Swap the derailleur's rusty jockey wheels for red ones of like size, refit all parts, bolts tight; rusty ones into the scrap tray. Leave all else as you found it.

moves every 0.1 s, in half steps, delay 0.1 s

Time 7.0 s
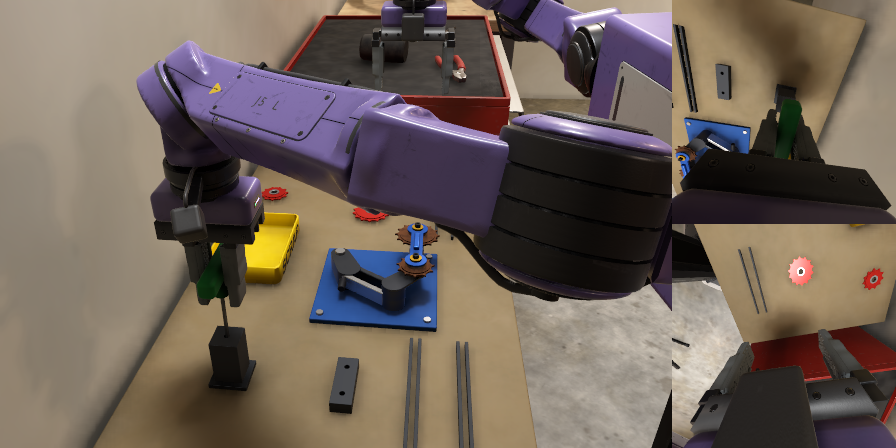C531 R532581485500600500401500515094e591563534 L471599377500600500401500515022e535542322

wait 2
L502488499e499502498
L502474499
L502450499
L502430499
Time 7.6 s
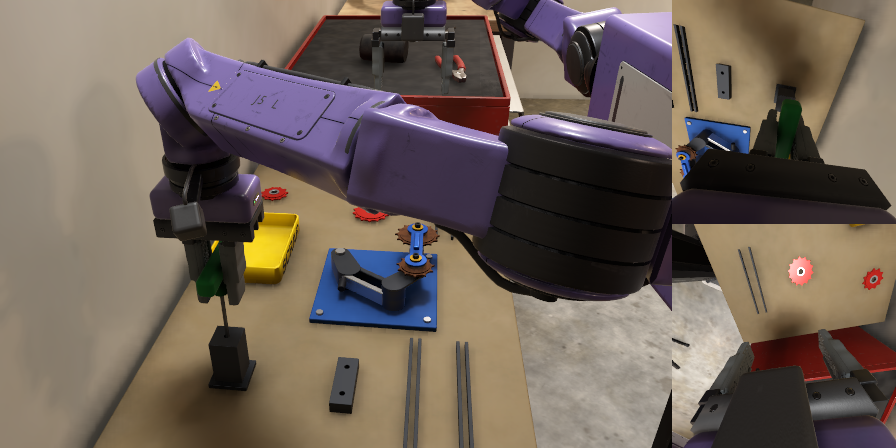C531 R532581485500600500401500515094e591562534 L471598377500600500401500515022e535543322

L500416500
L505414504500504500500
L520426517500520500500
L541442535500546500500e505480506
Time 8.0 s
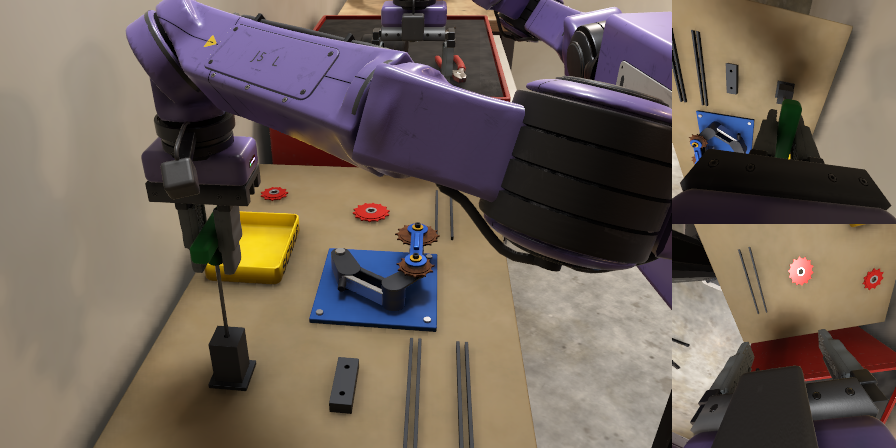C531 R532581485500600500401500515094e591562534 L471586377500600500401500515022e537536324

L562462554500582500500e502496499
L577480567500612500500e496510495
L585490574500632500500e492520499
L587496577500642500500e489524506
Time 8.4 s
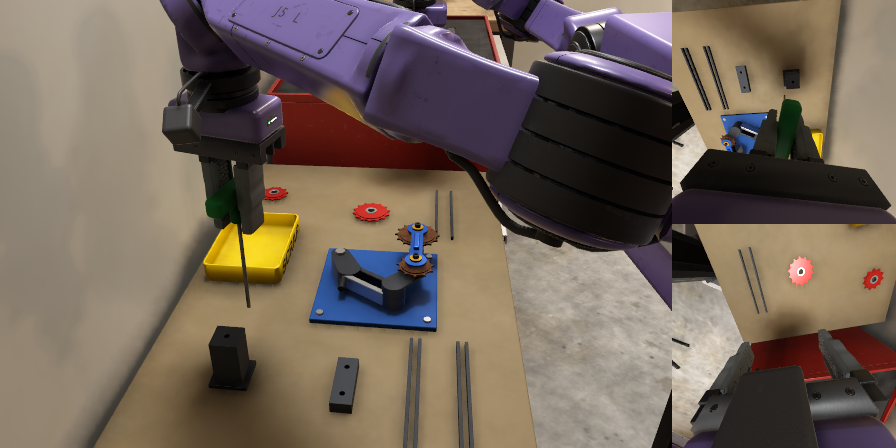C531 R532581485500600500401500515094e591563534 L479580383500600500412500547022e537536324

L587496577500646500500e487528512
L588498579500646500500e484532522
L590496580500646500500e483534528
L591498579500646500500e482538536
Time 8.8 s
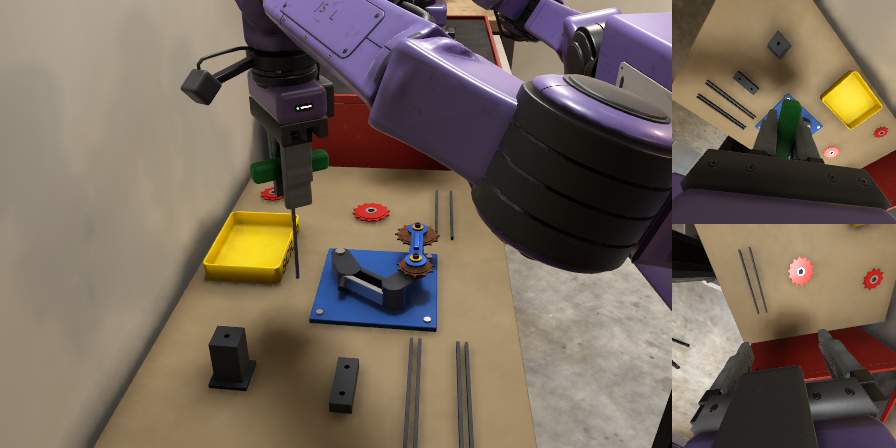C531 R532581485500600500401500515094e591562534 L492579395500600500467500595022e535540325

L591498579500646500500e482542543
L590498578499648498500e484542552
L588498579499648498500e487540560
L588496579499648498500e489544566
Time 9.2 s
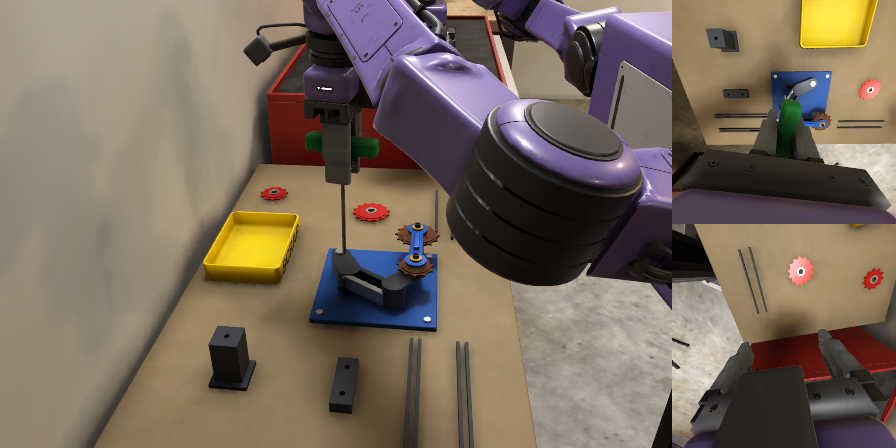C531 R532581485500600500401500515094e591562534 L505579408500600500543500590022e533545331

L590498580502646499500e493536568
L590496578502644499500e497528570
L585498574502630499500e503510568
L577498567500608500500e506500562
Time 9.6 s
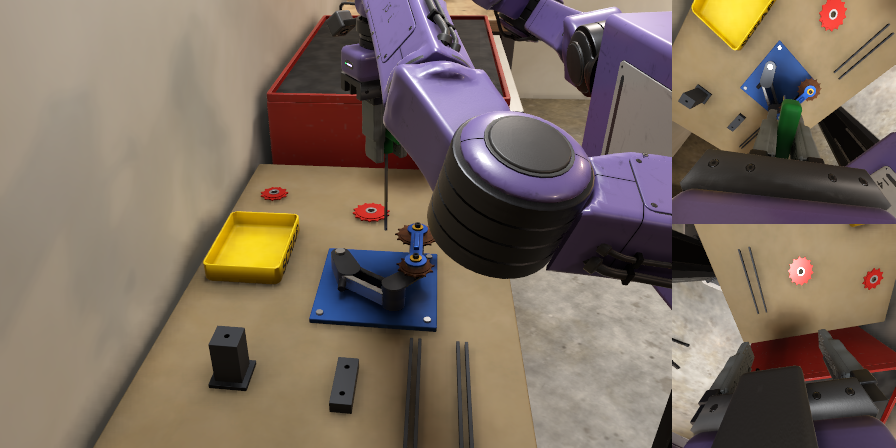C531 R532581485500600500401500515094e591562534 L519579420500600500594500535022e531551341

L556498548500572500500
L533498528500540500500
hold
hold
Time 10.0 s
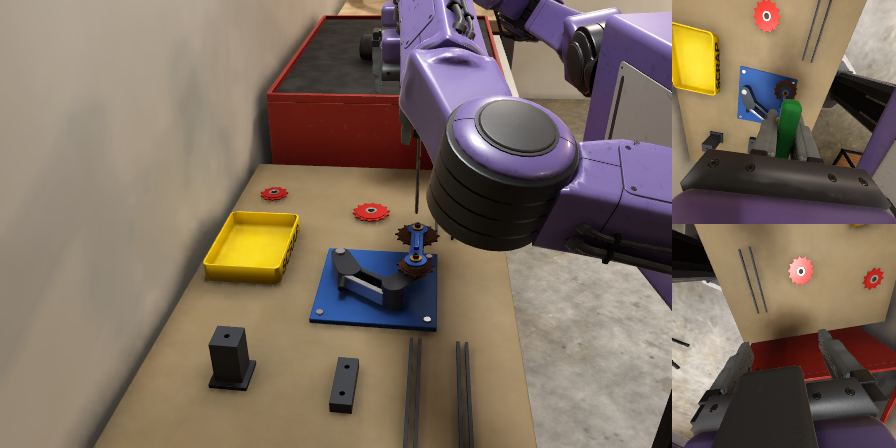C531 R532581485500600500401500515094e591562534 L529578428500600500599500488022e532551349

hold
hold
L499512498
L499520496
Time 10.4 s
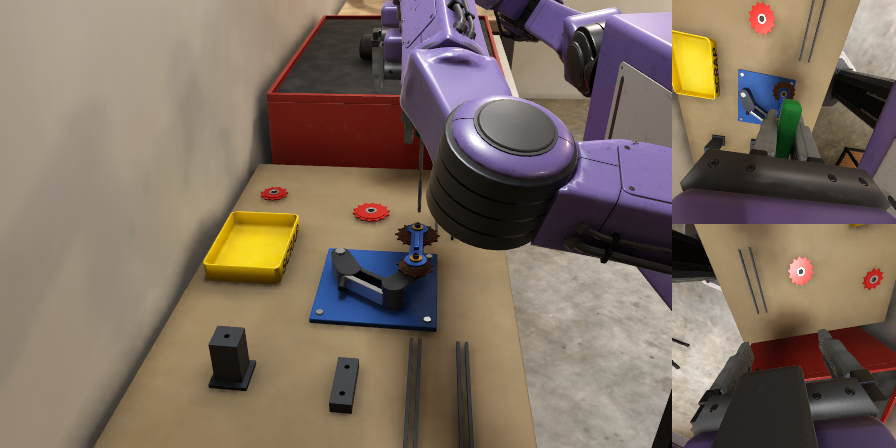C531 R532581485500600500401500515094e591562534 L529578429500600500599500485022e532551350

L498524494
L499520496
L499514498
L500512500
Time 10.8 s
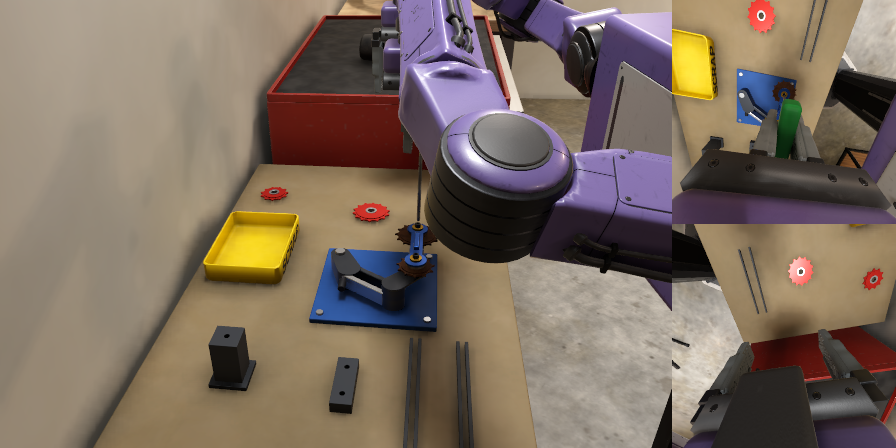C531 R532581485500600500401500515094e591563534 L529582428500600500599500485022e532553349

L500510500
L500508500
L500506500
hold
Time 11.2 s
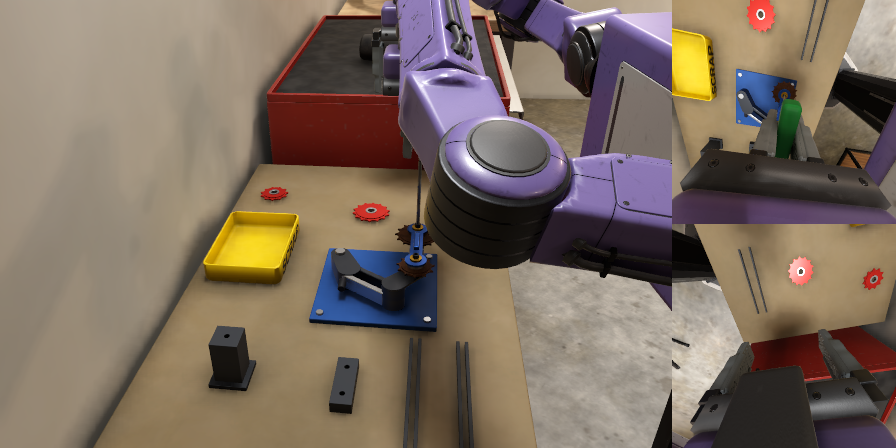C531 R532581485500600500401500515094e591563534 L529583428500600500599500485021e532555349

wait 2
L500502500502452499500
L502500499502404499500e504460485
L500500497502362499500
L502500499500344500500e513430480
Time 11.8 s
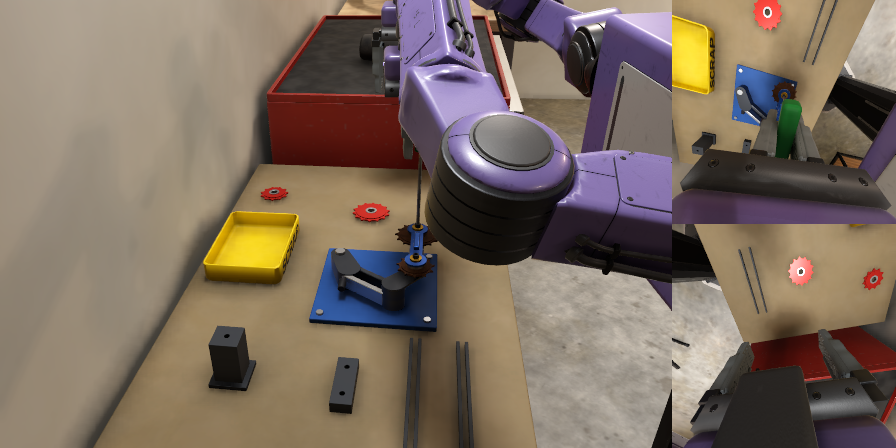C531 R532581485500600500401500515094e591563534 L529583428500600500600500503022e532553348

L502500499499338498500
L502500499497336500500e523418491
L500500497497336500500
L500500497499336498500e531420495
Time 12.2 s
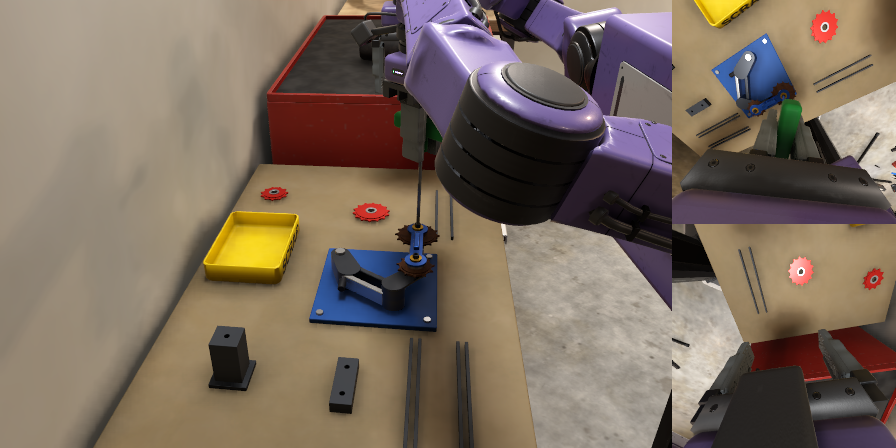C531 R532581485500600500401500515094e591563534 L529583428500600501566499575021e534542345

L500500497499336498500
L502500499499336498500e540424503
L502500499499336498500
L502500499499336498500e547426513
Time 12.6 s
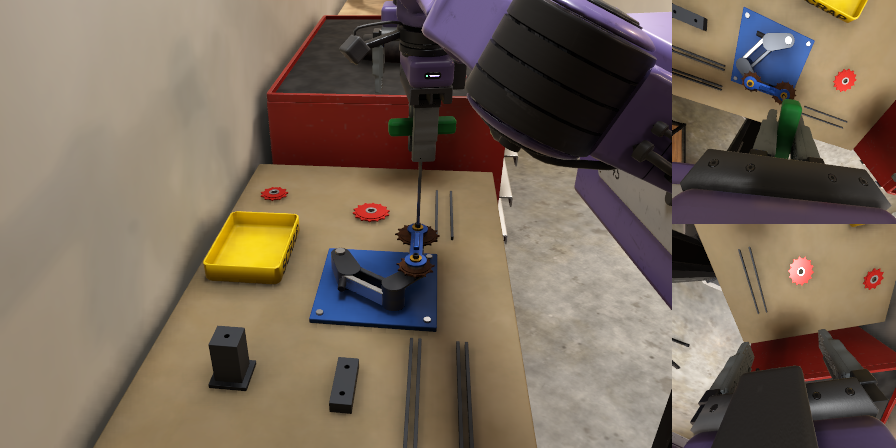C531 R532581485500600500401500515094e591563534 L529583428500600501486499599021e539529344

L503500498499336498500
L502500499499336498500e555432521
L502502499497334500500
L502502499497334500500e561440532
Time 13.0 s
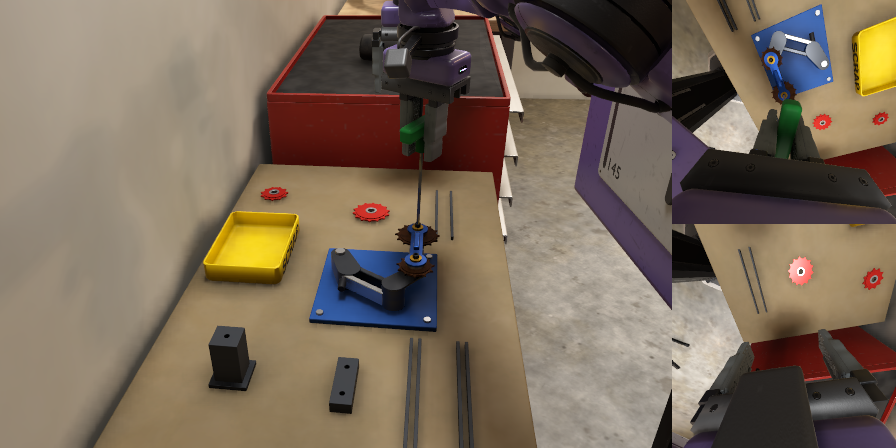C531 R532581485500600500401500515094e591562534 L529583428500600501416499554021e546518346

L502502499497334500500
L502502499497336500500
L502502499499336498500
L502502499499336498500e569462546
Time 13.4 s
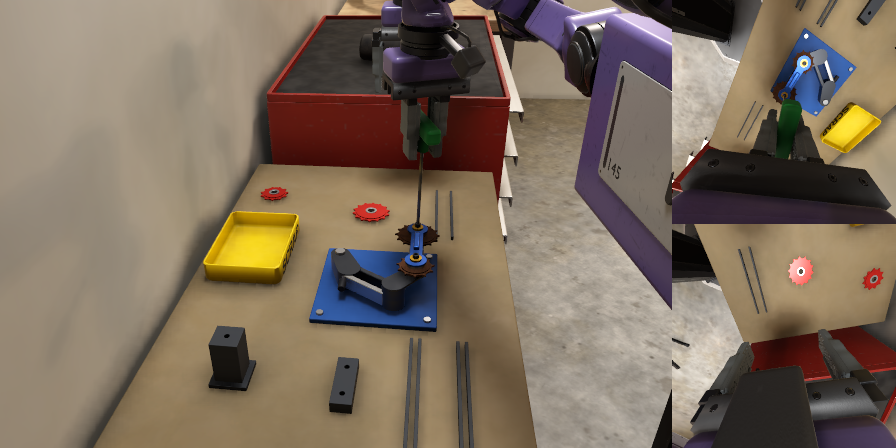C531 R532581485500600500401500515094e591562534 L529583428500600501405500470022e556509350

L502502499499336498500e549476536
L501502502499336498500e531488525
L501502502499336498500e514496515
L500502500499336498500e502500506
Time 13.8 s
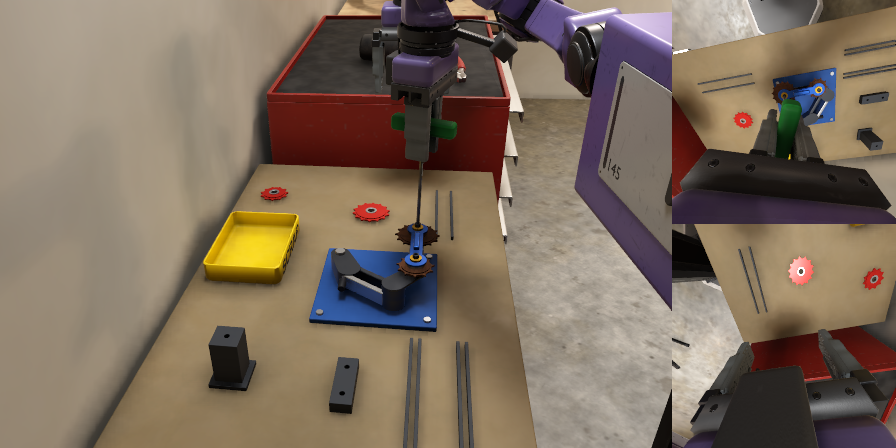C531 R532581485500600500401500515094e591562534 L529583428499600500461500408021e565504356

L500502500500336500500e494502499
L500502500500340500500e498500501
L500502500500364500500e497502500
L500500500500396500500
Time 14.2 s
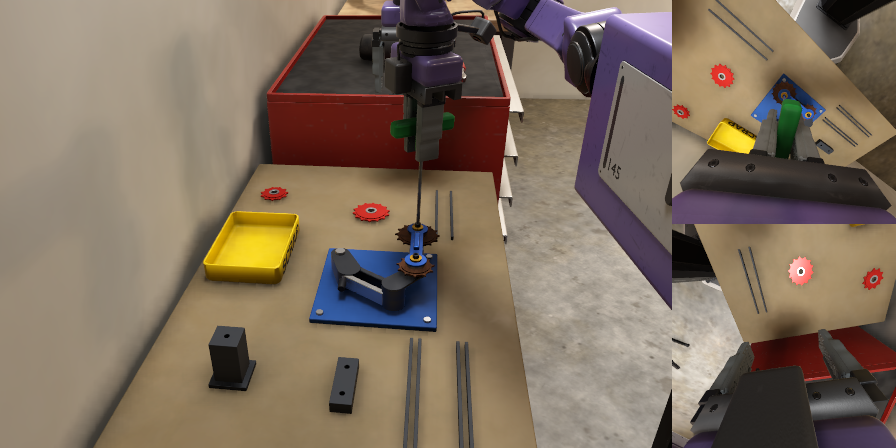C531 R532581485500600500401500515094e591562534 L529583428500600500545500410021e565503357

L500494500500436500500e502500499
L500488500500474500500
L500488500500534500500
L502490499502590499500
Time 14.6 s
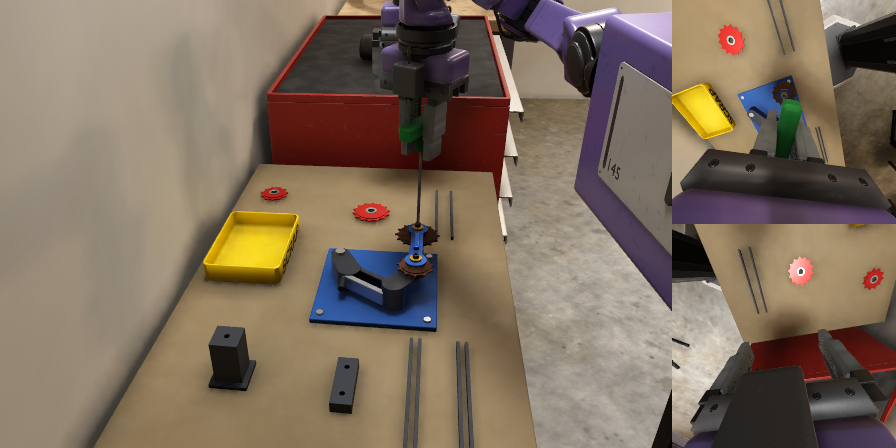C531 R532581485500600500401500515094e591563534 L529583428500600500579500439021e566503357

L503496500500632500500e442530466
L502498499500652500500
L500498500500660500500
L502498499500660500500
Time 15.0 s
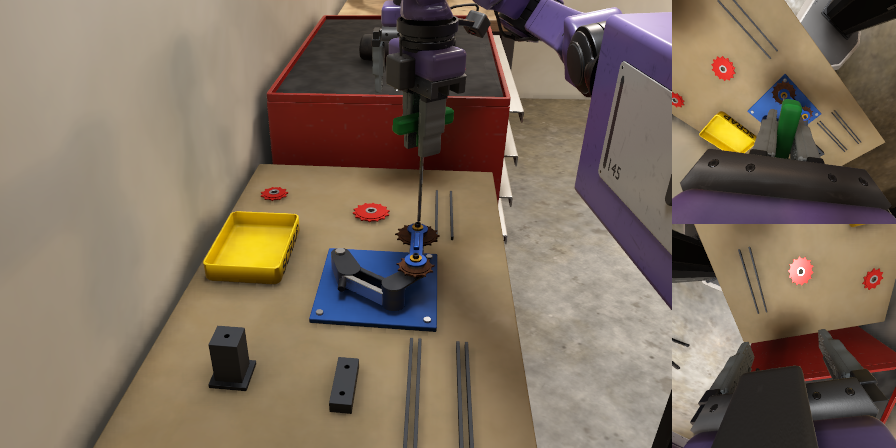C531 R532581485500600500401500515094e591562534 L529581429500600500536500407021e559507353

L502498499500662500500
L502500499500662500500e442556476
L502500499500662500500
L500500500500662500500e441570481
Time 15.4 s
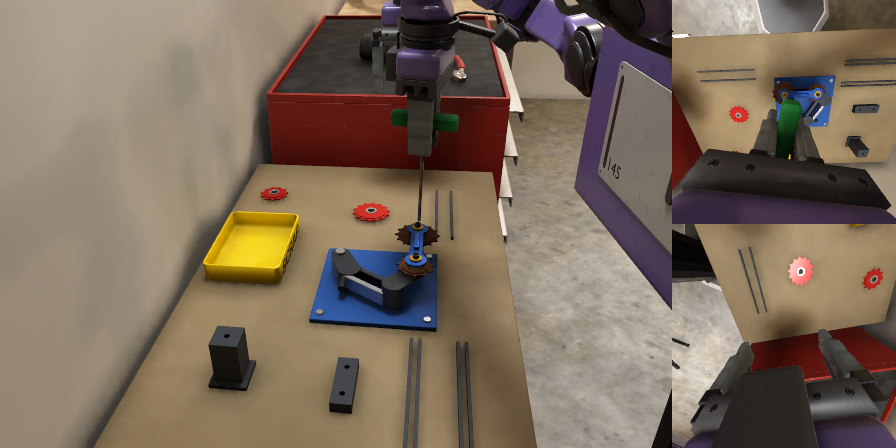C531 R532581485500600500401500515094e591563534 L529581428500600500454500411021e551514348

L499500498500662500500
L499500498500662500500e449576488
L499500498500662500500
L499500498500662500500e458578497
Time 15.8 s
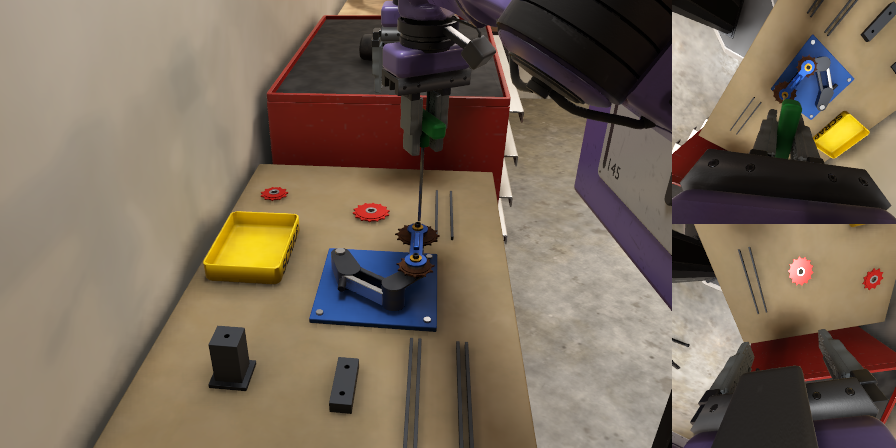C531 R532581485500600500401500515094e591563534 L529581428500600500403500476021e542524345

L499498498500662500500
L499498498500662500500e465580503
L499500498500662500500
L499500498500662500500e474582512
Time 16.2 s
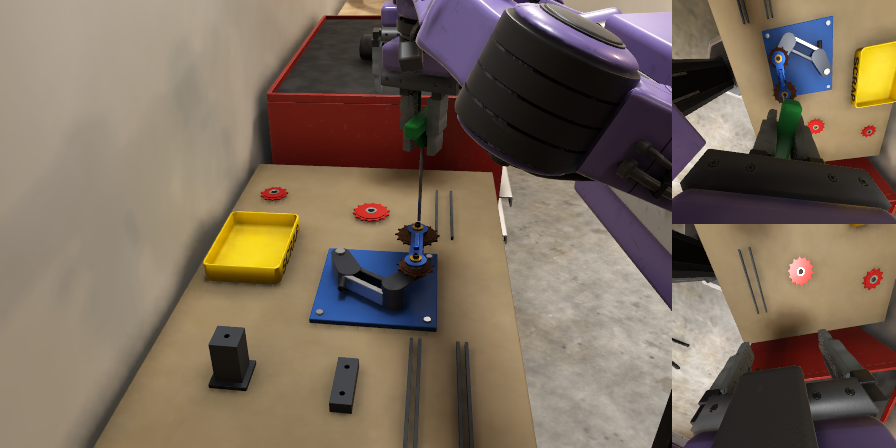C531 R532581485500600500401500515094e591562534 L529581428500600500418500558021e536535345

L499500498501662502500
L500500500501662502500e483582518
L498500501501662502500
L498500501500662500500e494550512
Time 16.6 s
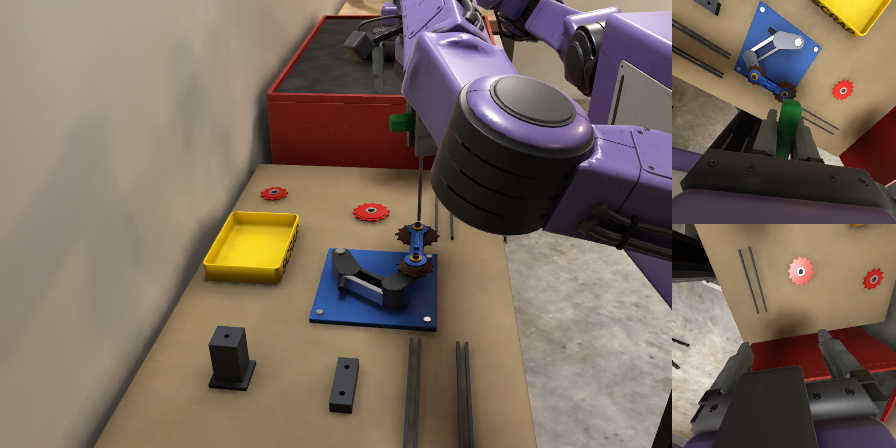C531 R532581485500600500401500515094e591562534 L529581428500600500490500599021e532547347

L498500501500662500500e498524507
L498500501500662500500e500508503
L500500500500662500500e500506503
L500500500500662500500e500504500
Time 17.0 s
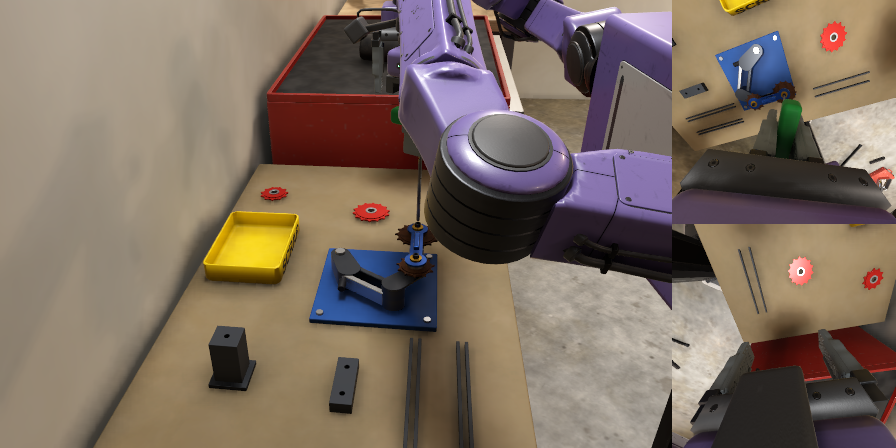C531 R532581485500600500401500515094e591562534 L529581428500600500575500566021e532554349

L500500500500662500500e500500500
L501498502500662500500
L501498502500664500500
L501500502500656500500
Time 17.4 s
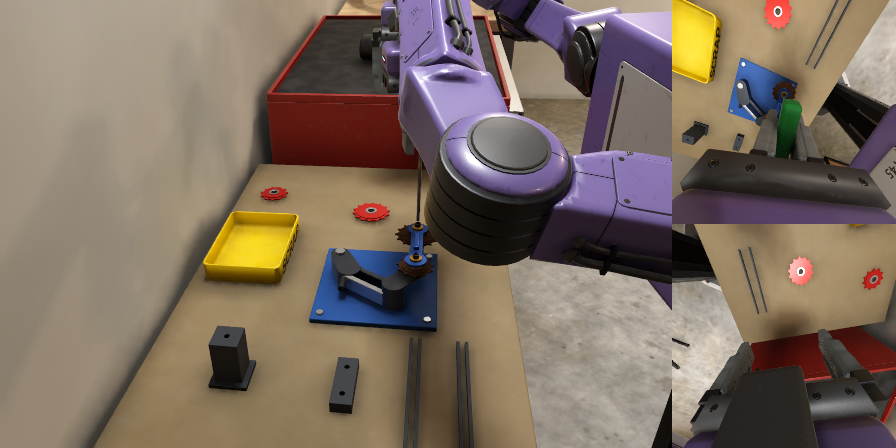C531 R532581485500600500401500515094e591562534 L529581428500600500600500497021e532554349

L501500502500616500500
L500500500500568500500
L500500500500530500500
hold
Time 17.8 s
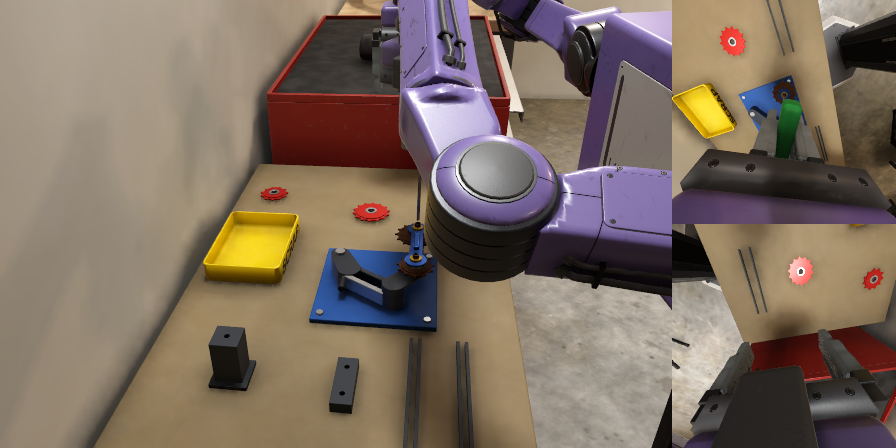C531 R532581485500600500401500515094e591562534 L529581428500600500576500435021e532560351

hold
hold
L500502500
L502504499
L502506499
